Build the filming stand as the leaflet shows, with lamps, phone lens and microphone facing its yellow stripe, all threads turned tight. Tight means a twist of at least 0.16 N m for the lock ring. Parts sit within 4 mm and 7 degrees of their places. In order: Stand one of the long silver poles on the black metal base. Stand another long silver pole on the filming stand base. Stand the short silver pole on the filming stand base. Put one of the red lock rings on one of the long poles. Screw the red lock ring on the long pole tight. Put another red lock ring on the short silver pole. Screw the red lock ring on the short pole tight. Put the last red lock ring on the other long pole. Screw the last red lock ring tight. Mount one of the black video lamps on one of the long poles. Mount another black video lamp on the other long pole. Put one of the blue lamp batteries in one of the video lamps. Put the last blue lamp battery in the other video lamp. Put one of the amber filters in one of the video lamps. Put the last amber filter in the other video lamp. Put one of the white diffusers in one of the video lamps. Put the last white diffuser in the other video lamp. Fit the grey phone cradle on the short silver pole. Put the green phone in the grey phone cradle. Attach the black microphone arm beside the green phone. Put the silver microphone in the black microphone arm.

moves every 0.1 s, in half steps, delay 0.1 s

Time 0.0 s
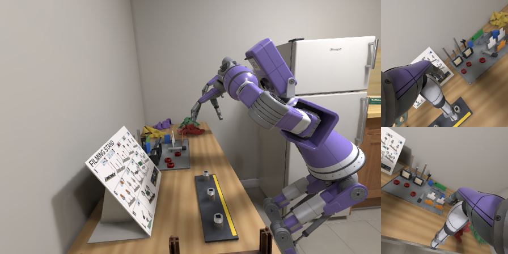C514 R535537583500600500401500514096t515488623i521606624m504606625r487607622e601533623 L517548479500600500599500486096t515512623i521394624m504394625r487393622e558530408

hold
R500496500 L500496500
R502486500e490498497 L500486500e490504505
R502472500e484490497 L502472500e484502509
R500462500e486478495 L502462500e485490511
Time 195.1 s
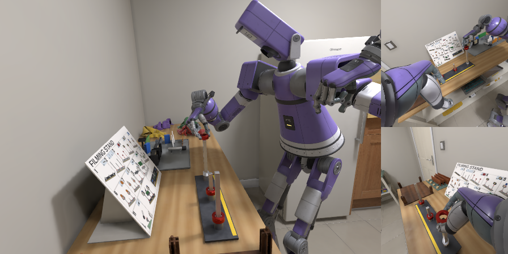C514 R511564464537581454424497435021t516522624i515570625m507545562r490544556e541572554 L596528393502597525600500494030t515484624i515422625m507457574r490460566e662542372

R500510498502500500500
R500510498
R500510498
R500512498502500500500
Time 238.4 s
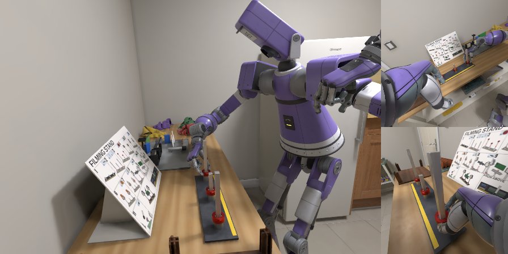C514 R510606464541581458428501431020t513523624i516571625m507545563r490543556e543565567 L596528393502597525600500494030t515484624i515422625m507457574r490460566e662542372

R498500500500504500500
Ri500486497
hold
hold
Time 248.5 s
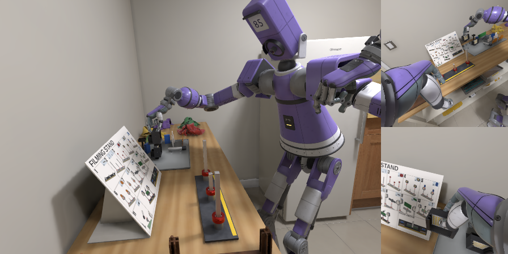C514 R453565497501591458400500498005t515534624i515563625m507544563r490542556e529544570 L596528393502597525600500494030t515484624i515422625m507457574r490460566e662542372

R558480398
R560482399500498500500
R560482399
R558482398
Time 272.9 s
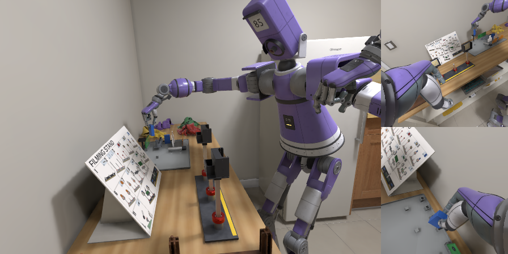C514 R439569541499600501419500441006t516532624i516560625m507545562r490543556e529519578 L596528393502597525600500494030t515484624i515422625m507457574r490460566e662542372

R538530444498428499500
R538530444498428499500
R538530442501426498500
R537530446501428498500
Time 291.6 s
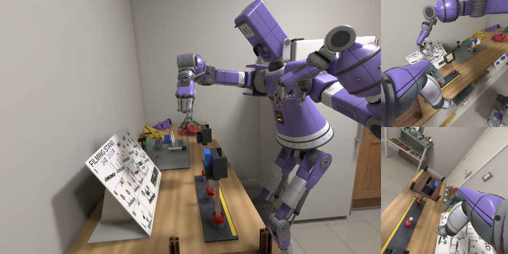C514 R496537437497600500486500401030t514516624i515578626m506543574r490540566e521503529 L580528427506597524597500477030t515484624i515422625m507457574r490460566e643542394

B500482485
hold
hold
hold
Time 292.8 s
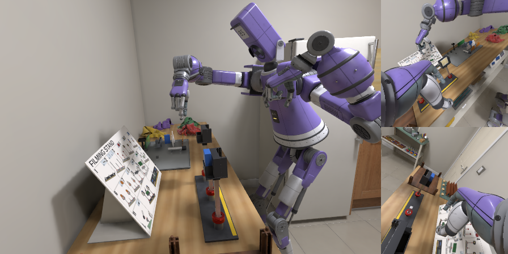C514 R490537451498600499479499402030t514516624i515578626m506543574r490540566e518503542 L576531434508597524595500468030t515484624i515422625m507457574r490460566e635543401

R471520607493522493500 L495576505500550500500e519526518
R470524617493524491500 L497584504502554500500e522514514
R472520613493524491500 L497578504500552500500e517500507
R470524617493526491500 L498552502500534500500
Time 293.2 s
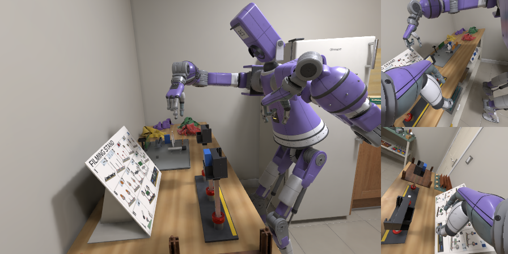C514 R485541473502600494464495407030t514516624i515578626m506543574r490540566e515507565 L575547435516597520577500436030t515484624i515422625m507457574r490460566e640548404

R470520617493526493500 L498518500
R470522615493524493500
R470520615493524491500e530514597
R470522615495524491500e535512589
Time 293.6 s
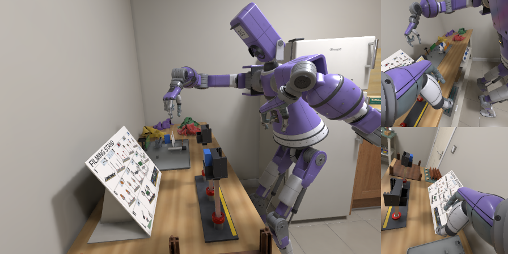C514 R479546497506599487447492416030t514516624i515578626m506543574r490540566e518512588 L575551435518597518570500429030t515484624i515422625m507457574r490460566e641548404

R470522613495524493500e539514582
R470522615493524493500e543514579
R470524615493524491500e545514571
R470520615493524493500e548510565
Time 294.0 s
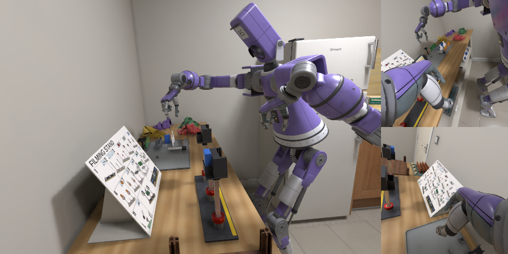C514 R473550521508598481432492427030t514516624i515578626m506543574r490540566e526515607 L575551435518597518570500429030t515484624i515422625m507457574r490460566e640548404

R470524617493524493500
R470520615493524493500
R472524617495526491500
R472522617493526493500
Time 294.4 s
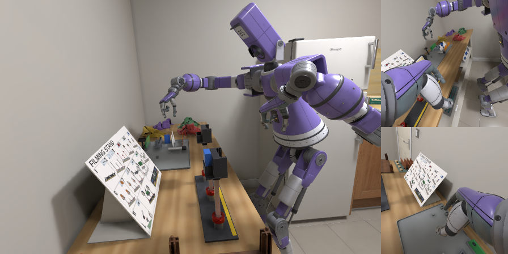C514 R466555546510596474420493441030t514516624i515578626m506543574r490540566e536518619 L575551435518597518570500429030t515484624i515422625m507457574r490460566e640548404

R470522613493524493500
R470522613493524493500
R470522613493524493500e527496521 L500500500
R472522617495526493500
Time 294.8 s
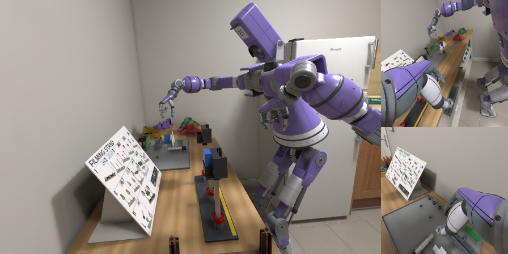C514 R460560570510594467410495457030t514516624i515578626m506543574r490540566e544519626 L575551435518597518571500429030t515484624i515422625m507457574r490460566e641548404

R472522613495524493500
R473530607495524493500
R475536597495522493500
R480544580495518495500
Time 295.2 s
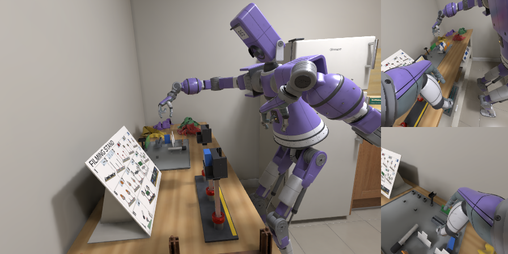C514 R455565593509592462404498474030t514516624i515578626m506543574r490540566e547520628 L575551435518597518570500429030t515484624i515422625m507457574r490460566e640548404

R485556564496514497500
R489566543498510498500
R491574527
R496584511500502500500
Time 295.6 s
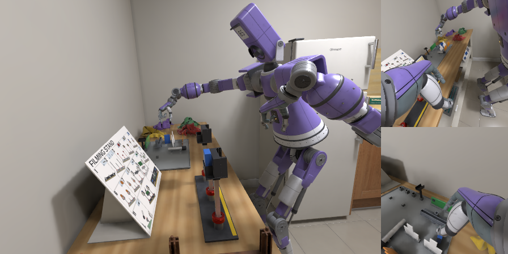C514 R452577605508591458402500483030t514516624i515578626m506543574r490540566e545524626 L575551435518597518570500429030t515484624i515422625m507457574r490460566e640548404

R499588504
R500578500
R500556500
R500530500
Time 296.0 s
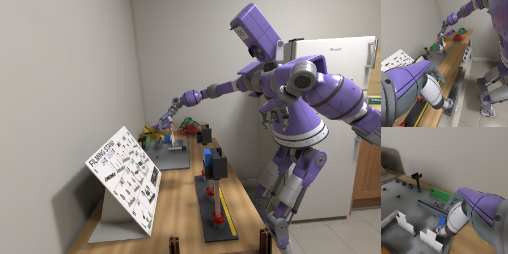C514 R451594606507591458401500483030t514516624i515578626m506543574r490540566e542532622 L575551435518597518570500429030t515484624i515422625m507457574r490460566e640548404

hold
hold
R500500500
R500502500
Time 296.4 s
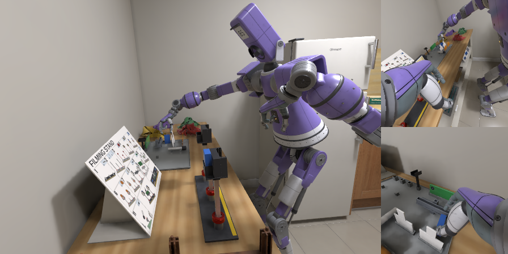C514 R452597606507591458401500483030t514516624i515578626m506543574r490540566e541534621 L575551435518597518570500429030t515484624i515422625m507457574r490460566e640548404

R500514500e495498495
R500526498e492506488
R500530500
R500530500
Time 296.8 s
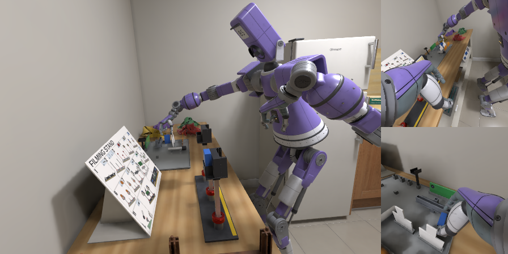C514 R452600606507591458401500483030t514516624i515578626m506543574r490540566e540534620 L575551435518597518570500429030t515484624i515422625m507457574r490460566e640548404

R500520500
R500508500
hold
Rt500503500i500497500
Rt500505500i500495500
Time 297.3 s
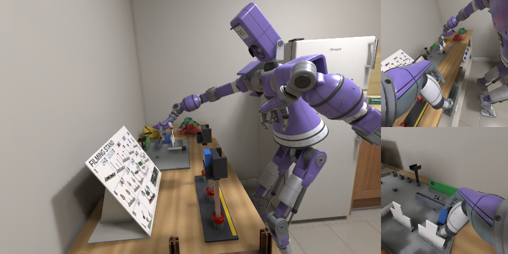C514 R452604606507591458401500483030t514516624i515578626m506543574r490540566e539537618 L575551435518597518570500429030t515484624i515422625m507457574r490460566e641548404

Ri500495500
Rt500504500i500494500
Rt500504500i500494500
Rt501500500i500498500
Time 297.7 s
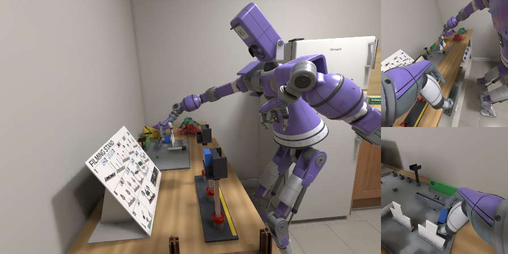C514 R451604606507591458401500483023t515520624i515573626m506543574r490540566e539537618 L575551435518597518570500429030t515484624i515422625m507457574r490460566e641548404

Rt501505499i501494498r500500499
Rt501510498i501490497m500500497r500500497
Rt501513497i502487497
R500496500i501488498m500500497r500500497
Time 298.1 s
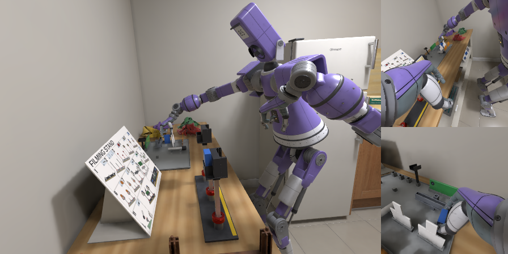C514 R451604606507591458401500483022t515520624i515571625m506543572r490540564e539537618 L575551435518597518570500429030t515484624i515422625m507457574r490460566e641548404

R500490500t501513498m500500497r500500497
R500482500m500500497
R500480500i502487497m500500497r500500497
R500486500
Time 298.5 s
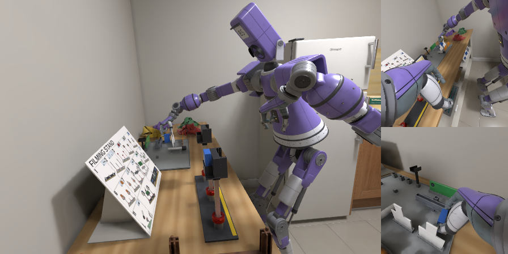C514 R451601606507591458401500483021t515521624i515571625m506543568r490540561e540536619 L575551435518597518570500429030t515484624i515422625m507457574r490460566e641548404

Rm500500497r500501497
hold
hold
R500472500m500501498r500501498
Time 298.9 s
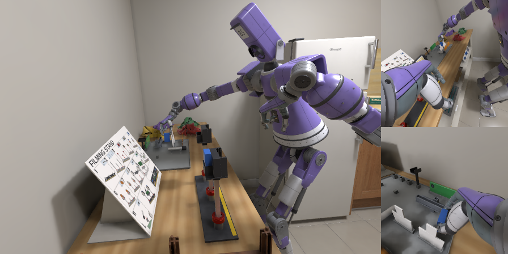C514 R451600606507591458401500483021t515521624i516571625m506543565r490541558e540535619 L575551435518597518570500429030t515484624i515422625m507457574r490460566e641548404

R500440500
R502410500
R503396494500498500500
R507396481500494500500
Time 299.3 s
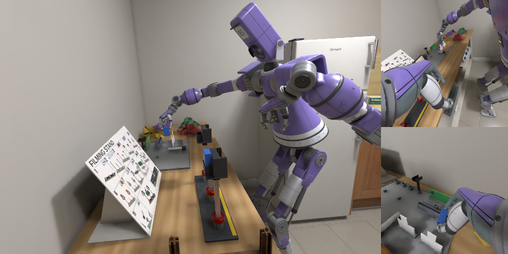C514 R452586606507591459401500483022t515521624i516571625m506544564r490542556e543529623 L575551435518597518570500429030t515484624i515422625m507457574r490460566e641548404

R513408462500488500500
R521428437500482500500
R528440418500476500500e505478507
R535454403500470498500e502478502
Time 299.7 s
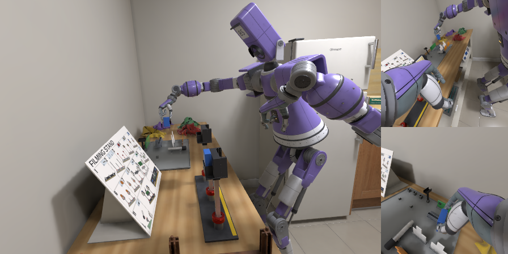C514 R455569596511591460404500473022t515521624i516571625m506544564r490542556e546522627 L575551435518597518570500429030t515484624i515422625m507457574r490460566e641548404

R539462393498468498500
R540468387498468498500
R538466387498466500500
R540468387500466500500
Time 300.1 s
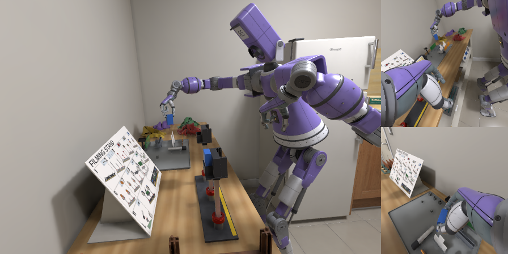C514 R464561573520591464412500452022t515521624i516571625m506544564r490542556e545519627 L575551435518597518570500429030t515484624i515422625m507457574r490460566e640548404

R540466385500468500500
R539468389500468500500
R540468387498466500500e460492461
R540468387498468498500e459488456
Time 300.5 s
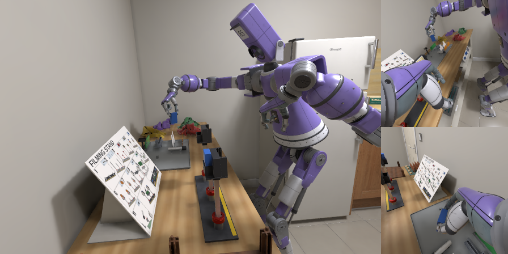C514 R472554550528591470426500432022t515521624i516571625m506544564r490542556e539519622 L575551435518597518570500429030t515484624i515422625m507457574r490460566e640548404

R540466387500468498500e454488447
R539468389500468500500e453492441
R540466387498468500500e453490433
R540468387500468500500e454488425
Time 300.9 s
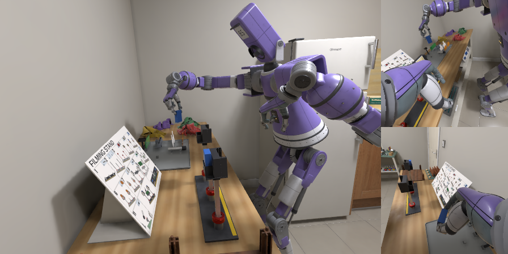C514 R481547526535591477445501417022t515521624i516571625m506544564r490542556e529517611 L575551435518597518570500429030t515484624i515422625m507457574r490460566e640548404

R539468389500468500500e455488417
R539466389498468500500e460486412
R542468385498468500500e462484400
R542466385500468500500e470480393
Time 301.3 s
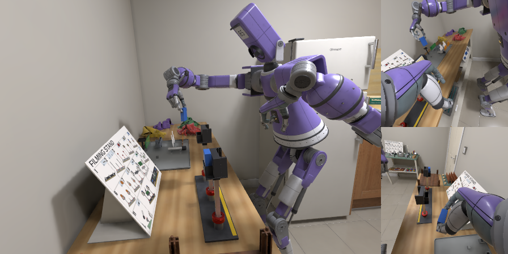C514 R490540502540591486466501406022t515521624i516571625m506544564r490542556e519514593 L575551435518597518570500429030t515484624i515422625m507457574r490460566e640548404

R542468387500468500500e477480386
R539468389500468500500e488480382
R541470389500470500500e497478376
R538484399500472500500e506484381
